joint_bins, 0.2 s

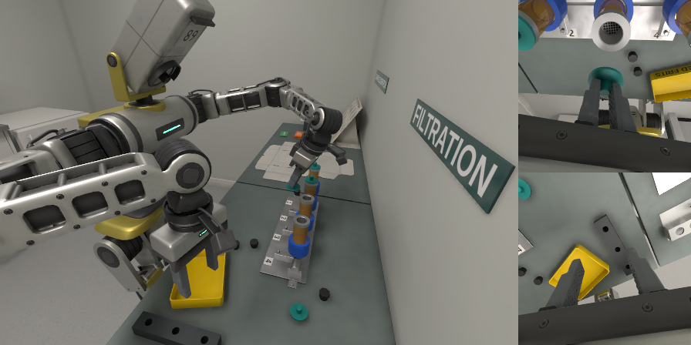R joints 112 72 -102 123 -80 94 66, 351 -290 243, 0 0 -100, -25 -97 0, 55. L joints 103 21 -102 78 -63 100 44, 438 103 233, -34 7 -94, -21 -98 0, 13. Torso joints 417. Base. Camera 534 -532 594, -27 84 -46, 95 31 1

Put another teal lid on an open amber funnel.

128 128 128 128 128 128 128 128 124 114 128 90 126 134 113 19 128 128 128 128
